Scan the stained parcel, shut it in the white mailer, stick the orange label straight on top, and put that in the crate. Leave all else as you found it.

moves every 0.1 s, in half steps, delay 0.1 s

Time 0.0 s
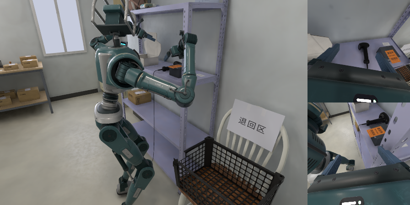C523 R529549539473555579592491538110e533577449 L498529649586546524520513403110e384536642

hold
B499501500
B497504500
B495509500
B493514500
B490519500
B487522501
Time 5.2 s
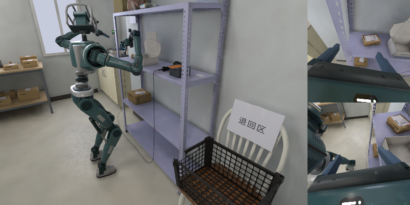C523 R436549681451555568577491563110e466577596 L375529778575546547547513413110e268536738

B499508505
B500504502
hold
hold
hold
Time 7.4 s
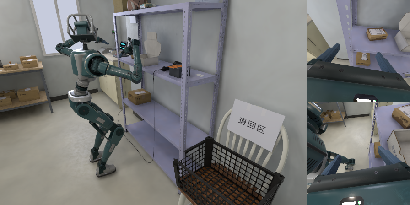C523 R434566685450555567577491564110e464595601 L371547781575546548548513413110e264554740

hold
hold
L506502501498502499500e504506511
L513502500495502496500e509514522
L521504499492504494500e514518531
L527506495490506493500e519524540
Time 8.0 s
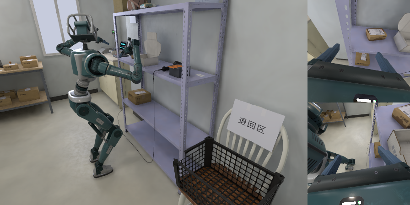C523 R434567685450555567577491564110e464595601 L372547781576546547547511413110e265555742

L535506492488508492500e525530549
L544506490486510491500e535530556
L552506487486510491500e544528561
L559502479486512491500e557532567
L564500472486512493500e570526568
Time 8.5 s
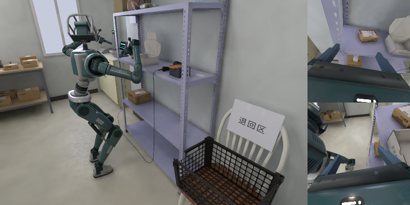C523 R434566685450555567577491564110e464595601 L383548779582544535541497409110e273562756

L571500467485514495500e577522567
L573500462485514495500e583516563
L574502460486510498500e591512556
L575508462488504503500e599508549
L574518469489500508500e600500540
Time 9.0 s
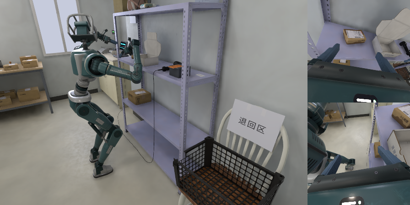C523 R434566685450555567577491564110e464595601 L402549770587545519529483406110e295568773

L572524474492494512500e600492532
L567530480494486513500e597490524
L562532485497480512500e597488515
L556530489499478511500e587486508
L546524491502480510500e576486503
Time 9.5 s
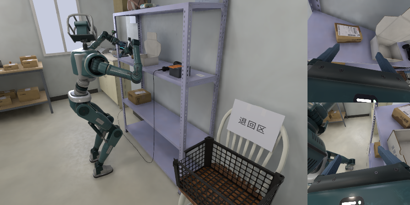C523 R434567685450555567577491564110e464595601 L421555764580555523540480410110e322567782

L537518491504480506500e565482498
L531514490505482504500
L524510491505486503500
L516506494504492502500
L508502497503496499500
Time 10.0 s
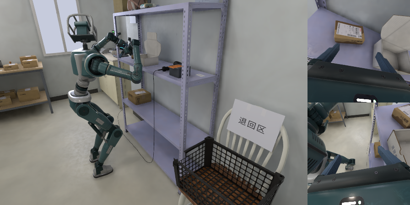C523 R434567685450555567577492564110e464595601 L431560761571559538556486418110e340563781

hold
hold
hold
R523500489499512502460 L503502504497498501500
R546500477497524501460 L506504507496494503500
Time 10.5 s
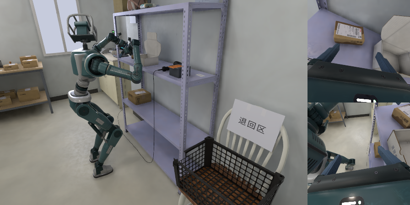C523 R434567685450555567577491564110e464595601 L432560761571558540557486419110e341562781

R564498468496530503460 L507504508496494503500
R571498467496534503466 L507504510496494503500
R574500464495538502500 L507508512495492502500
R575500462495538502500 L509508513495490502500
R575498462496538503500 L509508513494490504500
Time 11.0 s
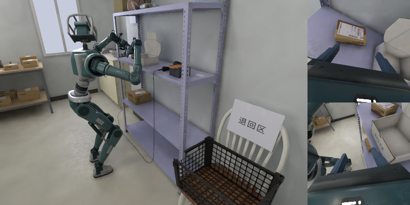C523 R450566677470556577592495539069e462593586 L434562763567561542562484423110e344562781

R575498462496538503500 L509508513494490504500
R575500462496536503500 L509508513492488503500
R575500462496536503500 L511508514492488503500
R576500461494538504500 L510510516494490504500
R574498460495538502500 L510510516495490502500
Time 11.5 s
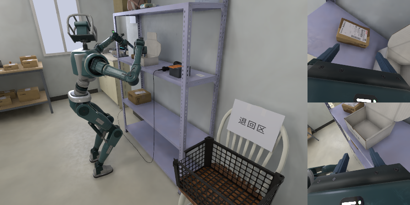C523 R471566667496558581600499506062e458590574 L437564767561566544570481431110e348562780

R576498461495538502500 L508508515495490502500
R577500459496538503500 L509508513494490504500
R575500458496538503500 L511508514494490504500
R573500457495538502500 L511508514494490504500
R572498459495538502500 L508508515494488504500
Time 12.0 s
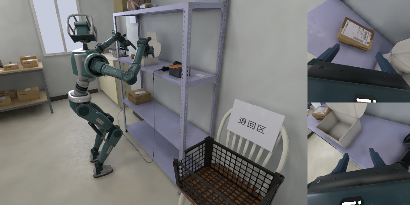C523 R491565655523562575595502470062e456585567 L439566771554570546577480439110e352562779

R574500460496538503500 L508508515495488502500
R574502460495536502500 L511508514495490502500
R573502462495536502500 L511508514494490504500
R571506471495538502500 L509508513494490504500
R570512478495538502500 L509506513494490504500
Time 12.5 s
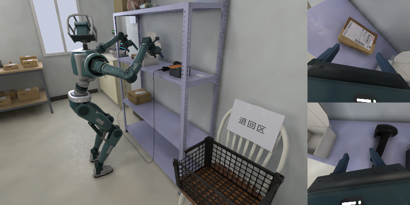C523 R511565644545566561579502439062e456582567 L442568775547574547583479449110e356562778

R566516487496538503500 L509506513495490502500
R566522496496538503500 L510506511495492502500
R565526504495538502500 L508508511495492502500
R561528511495536502500 L505506509495494502500
R549524514497530501500 L504504506497496501500
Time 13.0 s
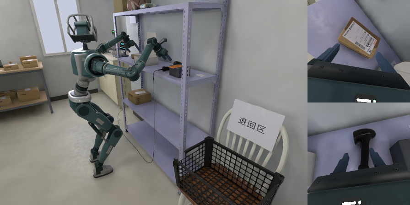C523 R530570641560570539553501415062e461581576 L444570778542578547588479457110e359562776

R533518513498520499500 L503502504
R518512509498512499500 L502500501500498500500
R508508506498506499500 L502500501
hold
R502500501
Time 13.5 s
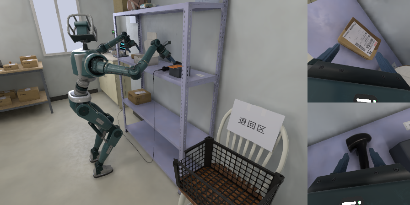C523 R538575644566571526537500407062e464581583 L445571779540579546589478460110e360562776

R500500500500500500500
hold
L500502500
L502518501
L503536504
L505544504
L505546503500502500500
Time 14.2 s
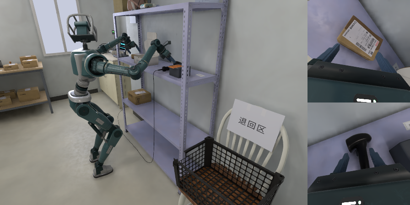C523 R538575644566571526537500407062e464581583 L446575780540579547589479460110e360564776

L505538503
L505530504
L503522504
L503526504
L503526504
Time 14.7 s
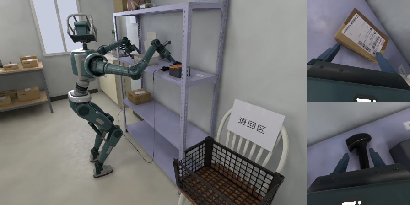C523 R538575644566571526537500407062e464581583 L447582781542578546588477459110e358568777

L503528504
hold
hold
L501526503499500511500
L489522495499504511500
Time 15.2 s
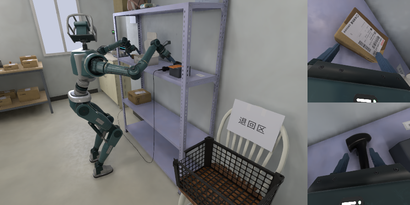C523 R538575644566570526537500407062e464582583 L447583781544577546588474459110e357569778

L476518484499508511500
L465518477501512512500
L461518475501514512500
L461518475501514512500
L460518477500516509500
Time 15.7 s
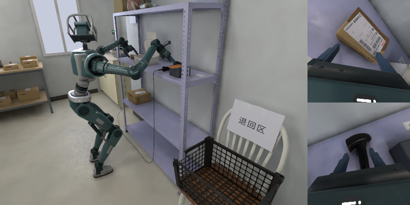C523 R538575644566571526537500407062e464582583 L440583776547577542584475452110e352570780

L460518477500518509500
L460518477502520510500
L460518477501522512500
L461518479501524512500
L468518487502524510500
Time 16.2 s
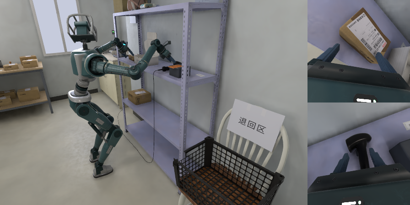C523 R538575644566571526537500407062e464581583 L431583769554577534575475439110e341571782

L477518493502520510500
L486518498502512510500
L492518498
hold
hold
R504506502 L495496497501502507460
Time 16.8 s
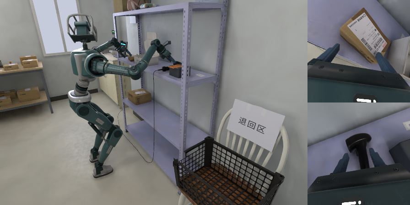C523 R538575644566571526537500407062e464581583 L427583768557577528568475431110e334572782

R508514502 L492474498502502505460
R512522503 L494452504504502502460
R513526501 L494448513505502498460
R513528501 L496464538512504497460
R511524501 L496486565520506496460
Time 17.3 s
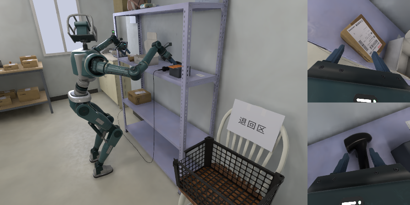C523 R541579644566571526537500407062e464583583 L426575769557577529567476430079e335569782

R507520503 L498500585526510497460
R505518503 L497506596530512497500
R506518501 L497508596530510497500
R508520502 L498514585528510498500
R508520502 L500534562521508499500
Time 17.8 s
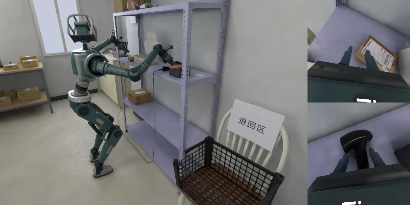C523 R543585645566571526537500407062e463585583 L425574791562567540560492421034e325571782

R505518503 L500550538512504499500
R505514503 L499548515505502498500
R504512502 L498536504
R502508501 L500524500
R502504501 L500512500
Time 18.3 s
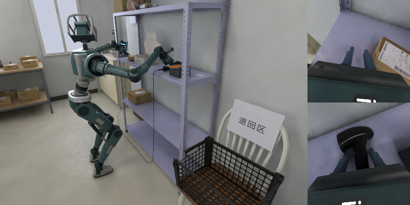C523 R544589645566571526537500407062e463587583 L424584800565562544557500418030e318575781

L500506500
hold
hold
hold
R500502500500500500460
R500502500500500500460
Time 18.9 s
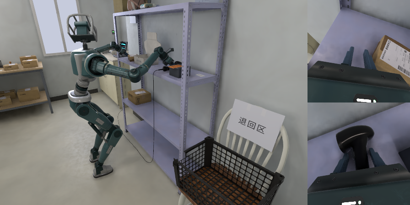C523 R544589645566571526537500407062e463587583 L424586801565562545557500418030e318575781

R502502501500502500460
R500500500500502500460
R500500500500500500460
R500498500500500500490
R500498500500500500490
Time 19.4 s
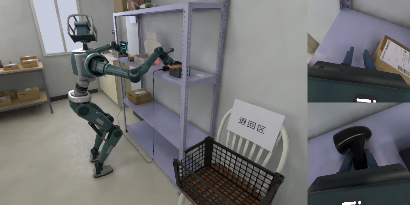C523 R544590645566571526537500407038e463587583 L425586801565562545557500418030e318575781

R500498500500500500490
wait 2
R500496500
R498478499
R492456498
R479432501498496495500
R465420504493490486500
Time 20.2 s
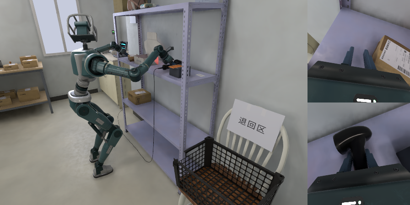C523 R544585645566571526536500407038e464585584 L425586801565562545557500418030e318575781

R452428508490486480500
R445448514490482475500
R443460518489480473500
R442464519489480473500
R440464520486480474500
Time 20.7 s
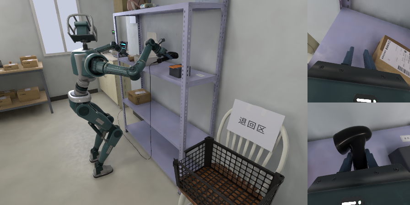C523 R531568648575559530547484413038e462582579 L425586801565562544557500418030e318575781

R441464518486482474500
R441464521489482473500
R442464526489480473500
R441464527487480472500
R439466531489480473500
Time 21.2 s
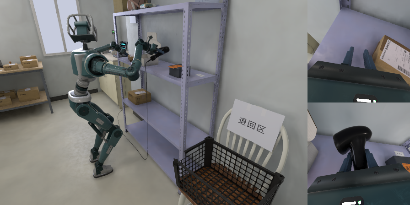C523 R515558654583542538554460426038e460580574 L425586801565562545557500418030e318575781

R438466537489480473500
R440468543489480473500
R440470547487482472500
R439470551487482472500
R437472559487480472500
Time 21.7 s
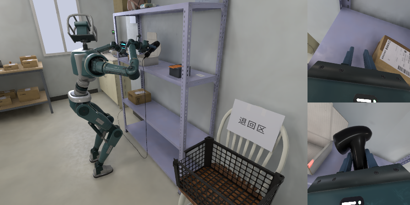C523 R498550664584525548552438442038e462579576 L425586801565562545557500418030e318575781

R436474565489480473500
R438476570489480473500
R437478577487480472500
R436478580487480472500
R436480580487480472500
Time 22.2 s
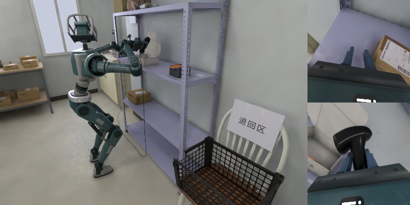C523 R481543682579510561542419459038e466576591 L425586801565562545557500418030e318575781

R437480579489482473500
R437480579489480473500
R439480582487480472500
R442482586487480472500
R446484592489480473500e495474562
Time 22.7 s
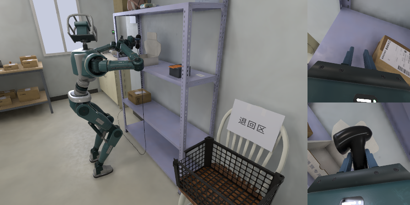C523 R464537704568498574524406476038e468571610 L425586801565562545557500418030e318575781

R450486593489480473500e492474560
R456488599489482473500e485472564
R463490602489482473500e484468559 Le502498501
R470494605488482474500e482454547
R478494604490482475500e478442543
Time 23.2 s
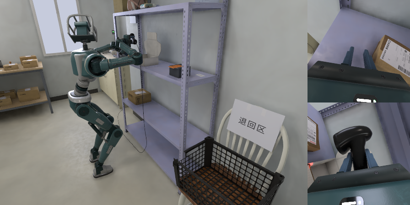C523 R451534731552492585502401489038e465563628 L425586801565562544557500418030e318575781

R485498601489484477500e473444543
R493500596490486480500e471454544
R497500572493488486500e477472535
R498500546495492491500
R502500525
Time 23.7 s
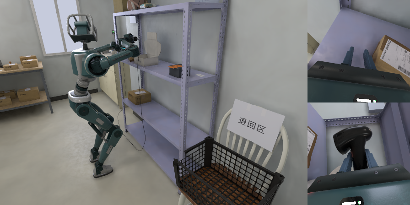C523 R447533757538491592483402497038e458551640 L424586801565562545557500418030e318574781

R503500512499498497500
hold
R502498501
R500498500
hold
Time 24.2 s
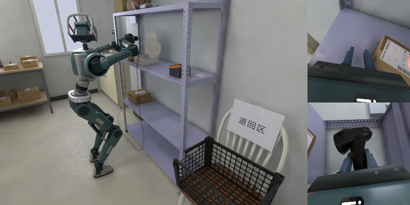C523 R447533760536491593480402498038e457550642 L425586801565562545557500418030e318574781

hold
hold
hold
hold
hold
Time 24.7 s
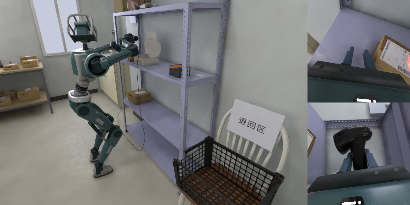C523 R447533760536491593480402498038e457550642 L425586801565562545557500418030e318574781

hold
R496500509e492490507
R491500520e486484516
R488498521e485486517
R492498516e490490513
